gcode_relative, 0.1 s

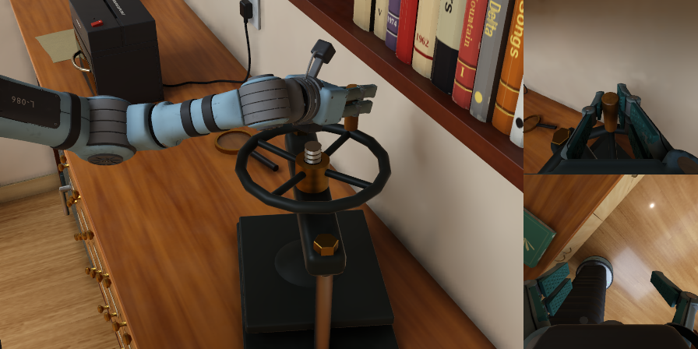R 550 -213 288, 0 0 -100, 0 -100 0, 120. L 456 672 330, 32 88 -36, 94 -34 0, 21. Camera 693 -292 884, -31 75 -58, 93 37 -2

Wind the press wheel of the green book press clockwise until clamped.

T1 G91 G1 X-0.1 Y-0.4 Z0.0
T2 G91 G1 X18.5 Y-16.3 Z-0.1 A0.0 B-0.3 C-0.8 S17.1
